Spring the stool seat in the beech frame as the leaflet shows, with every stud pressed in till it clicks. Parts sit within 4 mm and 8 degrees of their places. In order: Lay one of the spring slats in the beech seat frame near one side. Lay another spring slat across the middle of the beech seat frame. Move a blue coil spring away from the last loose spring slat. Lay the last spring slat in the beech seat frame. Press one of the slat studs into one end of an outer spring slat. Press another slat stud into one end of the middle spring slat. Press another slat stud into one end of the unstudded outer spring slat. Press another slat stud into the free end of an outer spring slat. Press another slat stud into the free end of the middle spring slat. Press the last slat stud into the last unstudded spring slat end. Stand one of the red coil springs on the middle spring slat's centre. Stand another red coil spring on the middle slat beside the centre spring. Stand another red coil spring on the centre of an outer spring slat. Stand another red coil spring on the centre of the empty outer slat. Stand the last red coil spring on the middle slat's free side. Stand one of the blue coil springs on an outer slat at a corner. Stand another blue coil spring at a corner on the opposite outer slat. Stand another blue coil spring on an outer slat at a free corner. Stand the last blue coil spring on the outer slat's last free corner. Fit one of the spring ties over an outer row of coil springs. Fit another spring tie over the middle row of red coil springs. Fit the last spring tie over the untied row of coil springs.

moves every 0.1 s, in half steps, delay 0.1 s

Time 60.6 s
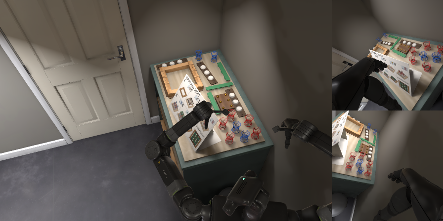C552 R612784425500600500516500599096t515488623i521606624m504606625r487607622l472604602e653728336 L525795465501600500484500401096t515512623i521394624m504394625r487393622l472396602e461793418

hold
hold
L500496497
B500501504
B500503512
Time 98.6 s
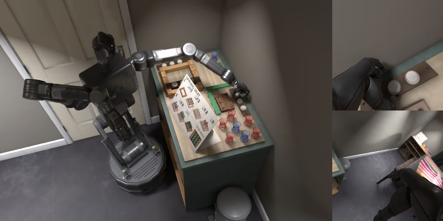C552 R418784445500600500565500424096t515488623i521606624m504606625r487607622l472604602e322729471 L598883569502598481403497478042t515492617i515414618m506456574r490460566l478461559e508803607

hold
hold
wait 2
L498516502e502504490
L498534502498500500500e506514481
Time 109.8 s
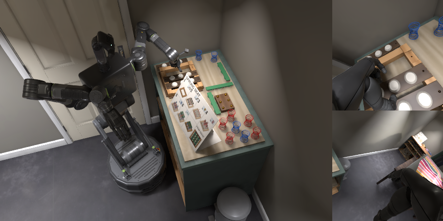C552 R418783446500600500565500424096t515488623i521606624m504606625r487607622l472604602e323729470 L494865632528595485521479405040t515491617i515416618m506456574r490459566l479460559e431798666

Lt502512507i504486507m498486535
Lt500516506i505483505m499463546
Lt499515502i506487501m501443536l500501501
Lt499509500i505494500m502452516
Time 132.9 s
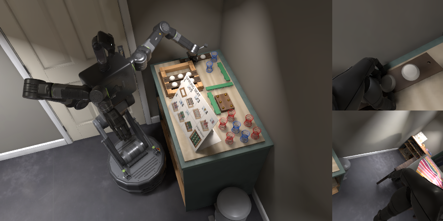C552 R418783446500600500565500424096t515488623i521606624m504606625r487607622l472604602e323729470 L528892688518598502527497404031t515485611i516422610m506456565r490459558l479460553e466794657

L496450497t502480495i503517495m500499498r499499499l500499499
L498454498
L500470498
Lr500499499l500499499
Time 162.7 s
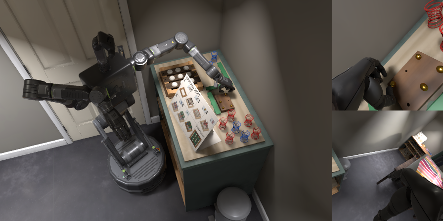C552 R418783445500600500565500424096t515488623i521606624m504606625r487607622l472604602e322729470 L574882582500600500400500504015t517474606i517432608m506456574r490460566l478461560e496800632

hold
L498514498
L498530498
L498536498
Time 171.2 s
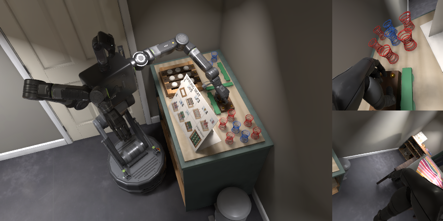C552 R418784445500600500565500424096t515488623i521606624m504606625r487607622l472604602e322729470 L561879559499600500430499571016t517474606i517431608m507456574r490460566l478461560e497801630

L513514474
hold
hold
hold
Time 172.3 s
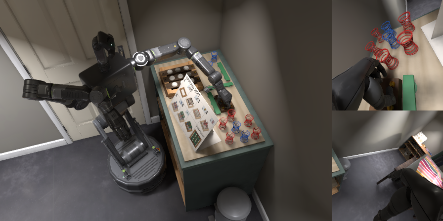C552 R418784445500600500565500424096t515488623i521606624m504606625r487607622l472604602e322729470 L565882552500600500432500573016t517474606i517431608m507456574r490460566l478461560e501805624

L499536504500502500500
L500528500
L498520498
L498512498
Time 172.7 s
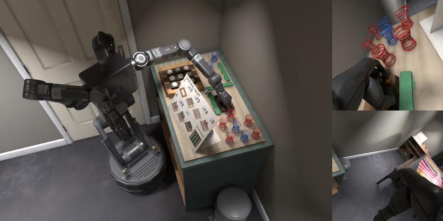C552 R418784445500600500565500424096t515488623i521606624m504606625r487607622l472604602e322729470 L565889553499600500432500574016t517474606i517431608m507456574r490460566l478461560e501807622

hold
hold
L498500500
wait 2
Lt500495500i500506500
Lt500489500i501511500
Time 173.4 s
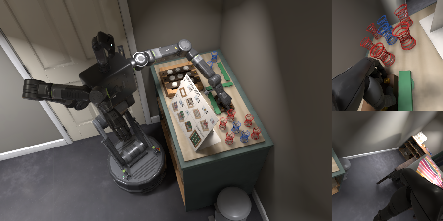C552 R418784445500600500565500424096t515488623i521606624m504606625r487607622l472604602e322729470 L565890553500600500432500574015t517474606i517431608m507456574r490460566l478461560e501808622

Lt500498500i500501500
Lt501496498i501503498m500500497r500500498l501500498
Lt501494496i501505496r500500497l501500497
Lt501490496i502509496m500500497r500500497
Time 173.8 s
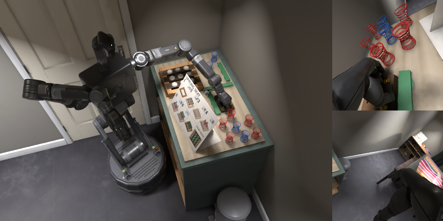C552 R418784445500600500565500424096t515488623i521606624m504606625r487607622l472604602e322729470 L565890553500600500432500574007t517468606i518437607m507456574r490460566l478461560e501808622

Lm500500497r500500497l501500497
Lt501492497i502510496m500500497r500500497
L498496498m500500497r500500497l500500498
L498492498t501491496i501511495m500500497r500500497l500500498
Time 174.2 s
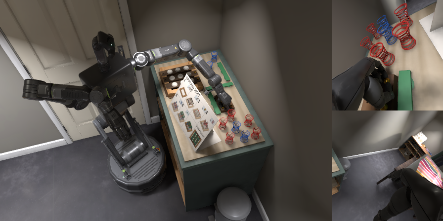C552 R418784445500600500565500424096t515488623i521606624m504606625r487607622l472604602e322729470 L565890553500600500432500574003t518465605i519438607m507456569r490460562l479461556e501808622

L498482498m500500497l500500498
L498464500i502512494m500500497r500499497l500499498
L498448500500502500500
L498436500500506500500m500500497l500499498
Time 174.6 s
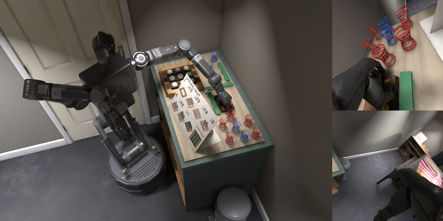C552 R418784445500600500565500424096t515488623i521606624m504606625r487607622l472604602e322729470 L565887553500600500432500574003t518465605i518439608m507456566r490460559l479461553e501807623

L491424504500514500500
L481408515500526500500m500499498r500499499l500499499
L464406528500538500500
L449416543500546500500
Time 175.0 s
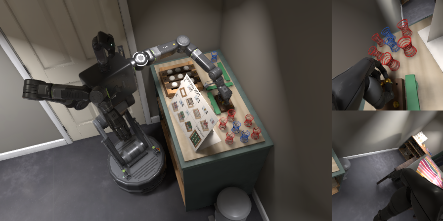C552 R418784445500600500565500424096t515488623i521606624m504606625r487607622l472604602e322729470 L564873554500600500439500579003t518465605i519439608m507456563r490459557l478459551e499802628

L436438555500550500500r499499499l500499500
L429458560498552500500
L425476563500552502500
L425490563500552502500e460476541
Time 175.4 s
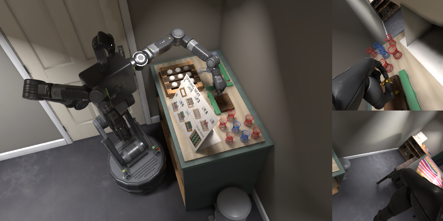C552 R418783445500600500565500424096t515488623i521606624m504606625r487607622l472604602e322729470 L553860564501600500468501595003t518465605i519439608m507455562r490458556l478458551e491794638

L425498563500554502500
L427504561500554502500
L429506560500554502500
L430508558500554502500
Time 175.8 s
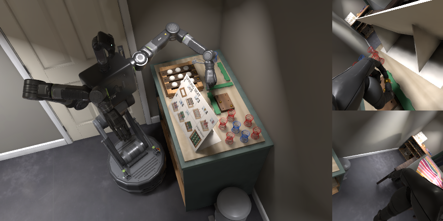C552 R418783446500600500565500424096t515488623i521606624m504606625r487607622l472604602e322729470 L538859576501600499503501600003t518465605i519439608m507455562r489458556l478458551e483789645

L432508556500554502500
L432508558502554502500
L434508557502552502500
L434508557502552502500
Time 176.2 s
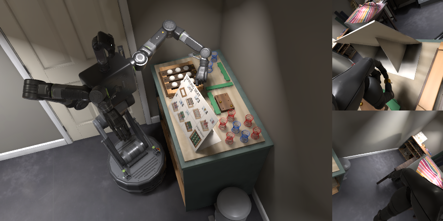C552 R418783446500600500565500424096t515488623i521606624m504606625r487607622l472604602e322729470 L525860588500600498539501592003t518465605i519439608m507455562r489458556l478458551e478787650

L435508555502554502500
L435508555502554502500
L434508557500554500500
L434508557500552500500
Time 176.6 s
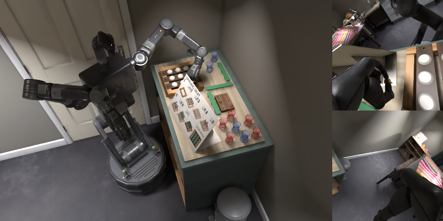C552 R418783446500600500565500424096t515488623i521606624m504606625r487607622l472604602e322729470 L513862598500600499566501575003t518465605i519439608m507455562r489458556l478458551e473784652

L434506557502552502500
L432506556502552502500e469488514
L430506558502554502500e464486516
L429506560502554500500
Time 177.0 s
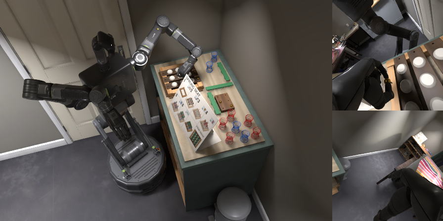C552 R418783446500600500565500424096t515488623i521606624m504606625r487607622l472604602e322729470 L498864611499600499590501543003t518465605i519439608m507455562r489458556l478458551e467781655

L427506561502552500500
L425508563502552502500
L422510565500552502500
L420514568500552502500
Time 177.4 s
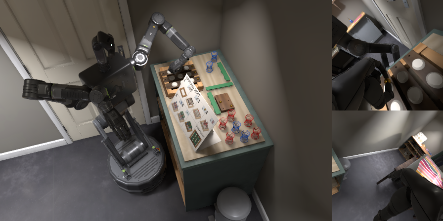C552 R418783446500600500565500424096t515488623i521606624m504606625r487607622l472604602e323729470 L484865624499600500600501507003t518465605i519439608m507455562r489458556l478458551e458776658

L420520566502550500500e446470508
L422526565502546500500t501491497i501512493r500499500e450474505
L437532551502540500500e469484502
L456536536502532500500
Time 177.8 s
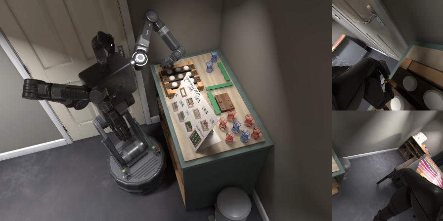C552 R418783446500600500565500424096t515488623i521606624m504606625r487607622l472604602e323729470 L468870638498600500596501473003t518465606i518439608m507455562r490458556l478458551e447770660

L476530518500520500500
L491516506
L498502500502502500500
hold
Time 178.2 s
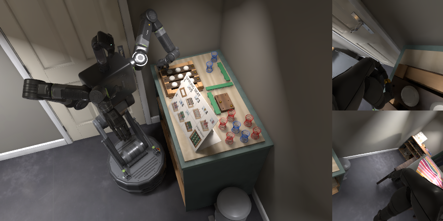C552 R418783446500600500565500424096t515488623i521606624m504606625r487607622l472604602e323729470 L461876643498600500591501458003t518466606i518439608m507455562r490457556l478458551e446770660

hold
hold
hold
L501498496
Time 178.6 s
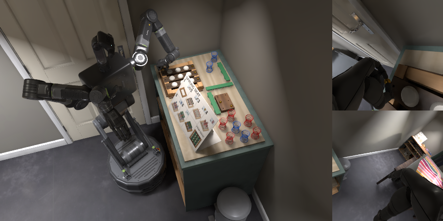C552 R418783446500600500565500424096t515488623i521606624m504606625r487607622l472604602e323729470 L461876643498600501591502458003t518466606i518439608m507455562r490457556l478458551e447770659

L503498496
hold
hold
hold
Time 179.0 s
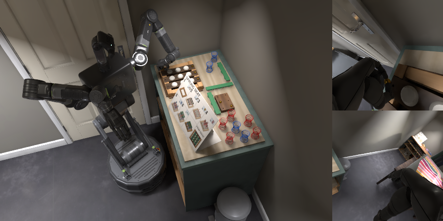C552 R418783446500600500565500424096t515488623i521606624m504606625r487607622l472604602e323729470 L462876643498600501591502458003t518466606i518439608m507455562r490457556l478458551e447770659

L498502491t502485492i503516489m500500501
L498504487t503481489i505519486
L498508489t503480489i504520486
L499510494i503520485
L500514498m500500499
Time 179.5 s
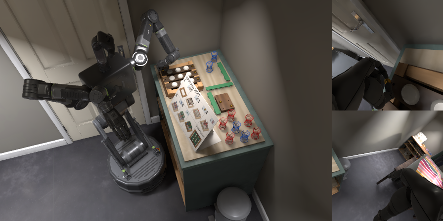C552 R418783446500600500565500424096t515488623i521606624m504606625r487607622l472604602e323729470 L461877642498600501591502458003t518466606i518440608m507455563r490457556l478458551e448771659

L500518498
L500520498
L501522496
L501520496e510516502
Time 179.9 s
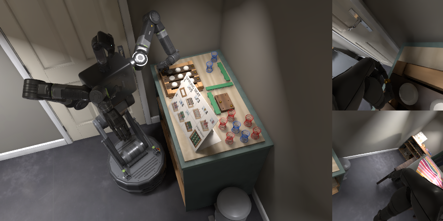C552 R418783446500600500565500424096t515488623i521606624m504606625r487607622l472604602e323729470 L461881642498600501591502458003t518466606i518440608m507455562r490457556l478458551e451773659

L500520498
L498518498
L498516498
L500518498
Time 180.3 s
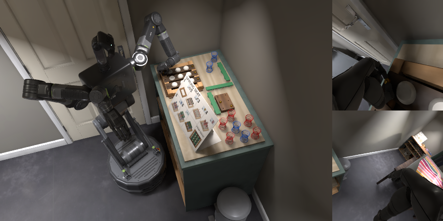C552 R418783445500600500565500424096t515488623i521606624m504606625r487607622l472604602e323729470 L461884642498600501591502458003t518466606i518440607m507455562r490457556l478458551e453775659

L500518498t502479488i504519489
hold
hold
L502510498t501489496i502510496
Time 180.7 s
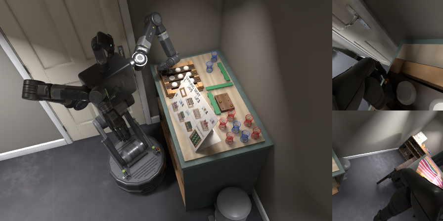C552 R417784445500600500565500424096t515488623i521606624m504606625r487607622l472604602e323729470 L461885642498600501591502458004t519467605i518440606m507455562r490457556l478458551e454776659

L502504498t500500501i500501500
L502502498t500501500i500499500
L502500498t500502500
L501490496t500503501i500498500
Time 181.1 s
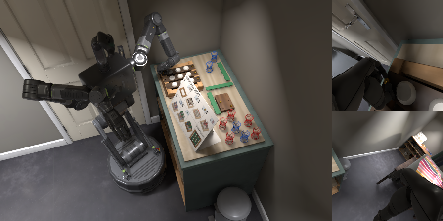C552 R417783445500600500565500424096t515488623i521606624m504606625r487607622l472604602e323729470 L461885642498600501591502458004t519466605i518439606m507455562r490457556l478458551e454775659

L501480496t500504501i500497500
L506464491500496500500t499506501i499494501m500501504r500502503l501502502
L517456485500488500500m500501506r500503504l500501503e477488504
L543460466500476500500m500500507r500502507l501502505e497506504
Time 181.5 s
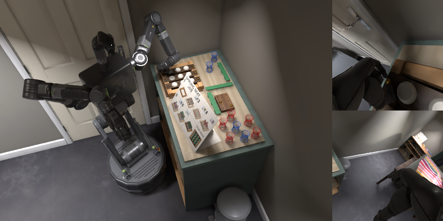C552 R418783446500600500565500424096t515488623i521606624m504606625r487607622l472604602e323729470 L462882641498600501591502459011t518471605i518435606m507455563r490458557l478458552e452774659

L570472444500466500500m500500506l500501504e529526499
L591484430500458500500i500499501m500500505r500500504e556540492
L598492423500452500500m500501504l500500502e563544488
L598498423500450500500r500500502e564544484
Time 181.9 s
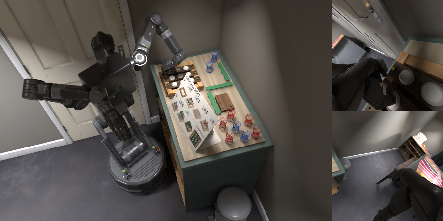C552 R417783446500600500565500424096t515488623i521606624m504606625r487607622l472604602e323729470 L474876632498600500598502479015t518474606i517432607m507456572r490460564l478460557e456777659

L592500426500450500500l501500502
L587500429498450498500
L584502433498448498500r500500501
L581502436500448498500
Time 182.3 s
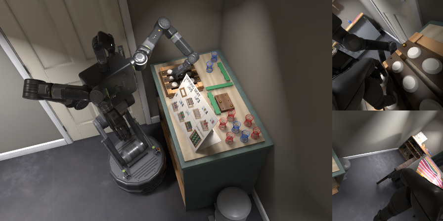C552 R418783446500600500565500424096t515488623i521606624m504606625r487607622l472604602e323729470 L493876618498600500599502514015t518474606i517431608m507457574r490460566l479461559e469785655

L581502436500448498500
L580502436500450498500
L579502438500450498500
L579502438500450498500
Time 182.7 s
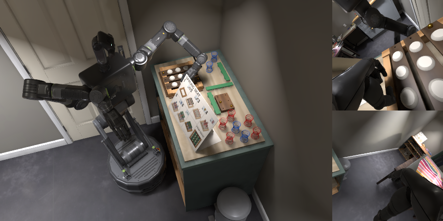C552 R418783446500600500565500424096t515488623i521606624m504606625r487607622l472604602e322729470 L509876606499600499588501548015t518474606i517431608m507457574r490460566l479460559e479790649

L580502436500448498500
L580502434500448498500
L582502434500448498500
L586502433500450498500
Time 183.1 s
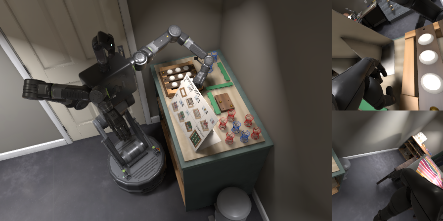C552 R418783446500600500565500424096t515488623i521606624m504606625r487607622l472604602e322729470 L525877593499600500566501575015t518474606i517431608m507457574r490460566l479460559e486794643

L588502431500450498500
L594504426500450498500
L594506424500450498500
L589508428500454498500
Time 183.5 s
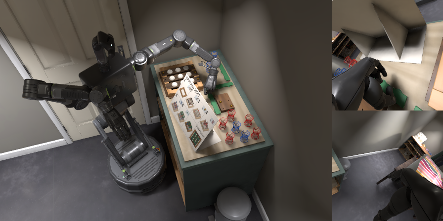C552 R418783445500600500565500424096t515488623i521606624m504606625r487607622l472604602e322729470 L543878580499600499536501593015t518474606i517431608m507457574r490460566l479460559e494799634

L580510436500462498500
L564514451500470498500
L546516464500478498500e523510455
L524512482502486498500e513502474
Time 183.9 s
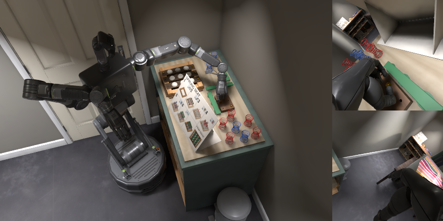C552 R418784445500600500565500424096t515488623i521606624m504606625r487607622l472604602e322729470 L558880568499600499512501599015t518474606i517431608m507457574r490460566l479460559e502804622

L508502491
L498500500500500498500
hold
hold
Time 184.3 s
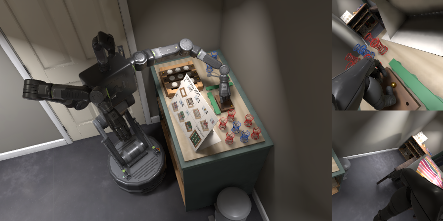C552 R418784445500600500565500424096t515488623i521606624m504606625r487607622l472604602e322729470 L563882565499600500503500600015t518474606i517431608m507457574r490460566l479460559e503804619

hold
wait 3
L496498499
hold
hold
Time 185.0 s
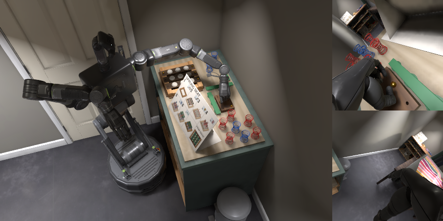C552 R418784445500600500565500424096t515488623i521606624m504606625r487607622l472604602e322729470 L563882565500600499504501600015t518474606i517431608m507457574r490460566l479460559e503804619

hold
L500512502
L499528504502498498500
L498534502
L498528500
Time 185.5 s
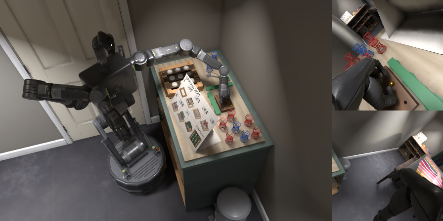C552 R418784445500600500565500424096t515488623i521606624m504606625r487607622l472604602e322729470 L563885566500600500503500600015t518474606i517431608m507457574r490460566l479460559e503805619

L498520500500500500500
L498512498
hold
hold
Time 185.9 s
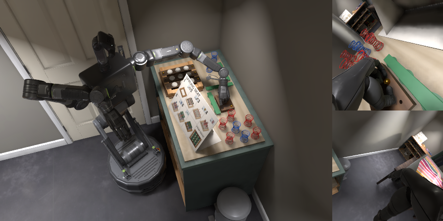C552 R418784445500600500565500424096t515488623i521606624m504606625r487607622l472604602e322729470 L562890566500600500503500600015t518474606i517432608m507457574r490460566l479460559e504807617

hold
Lt500495500i500505500
Lt500489501i501511501
Lt500498500i500502499r500500499
Lt501495498i501504498m500500498r500500497l500500498
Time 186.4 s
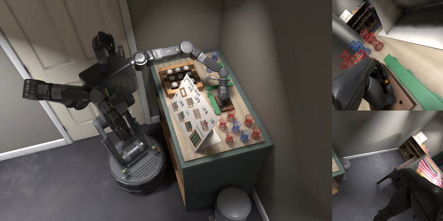C552 R418784445500600500565500424096t515488623i521606624m504606625r487607622l472604602e322729470 L563890566500600500503500600008t518470606i518437608m507457574r490460566l479460559e504807617

Lt501492495i501507495m500500497
Lt501490496i502509496m500500497r500500497l501500497
Lt501491496i502509496m500500497r500500497
Lt500492497i501508497m500500497l501499498
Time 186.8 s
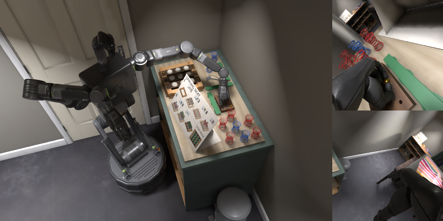C552 R418784445500600500565500424096t515488623i521606624m504606625r487607622l472604602e322729470 L563890566500600500503500600003t518466605i518439606m507457571r490460563l479460557e504807617

L498496500t500496498i500505498m500500497r500500497l500500498
L498494500t500497499i500504499m500500497l500500498
L500482500m500500497r500499497l500500498
L500464498i501505498m500500497r500499497l500499498
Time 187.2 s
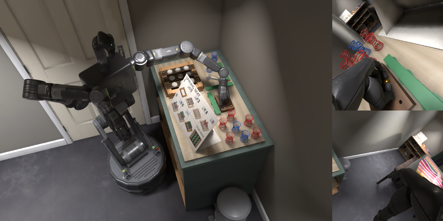C552 R418784445500600500565500424096t515488623i521606624m504606625r487607622l472604602e322729470 L562890566500600500503500600003t518466606i518439607m507457567r490460560l479460554e504807617

L494448501t500496498m500500497l500499498
L482442507500502500500
L459448525500506500500t500495498i501506498m500499498r500499499l500499499
L426458545500510500500
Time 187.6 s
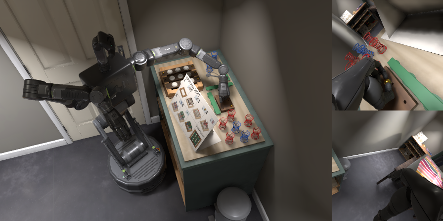C552 R418784445500600500565500424096t515488623i521606624m504606625r487607622l472604602e322729470 L562882566500600500503500600003t518466606i518439607m507457564r490459557l478459552e502803621

L399470562500514500500i501506497m500498499r500499499
L383478569500516502500t500493497i501507496r500499499
L379486570500518502500t500492496i501508495e422470587
L381490571498520502500t501491496i502509495
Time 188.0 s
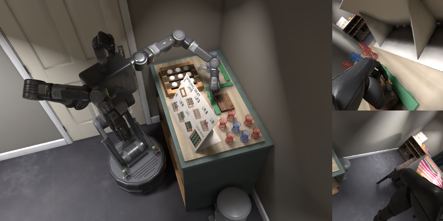C552 R418784445500600500565500424096t515488623i521606624m504606625r487607622l472604602e322729470 L544875577501600500512499599004t518466606i518440608m507455562r490458556l478458551e491796639

L381490571498520502500t501490495i502511494
L381490571500520502500t501489495
L381490571500522502500
L381492571499522504500
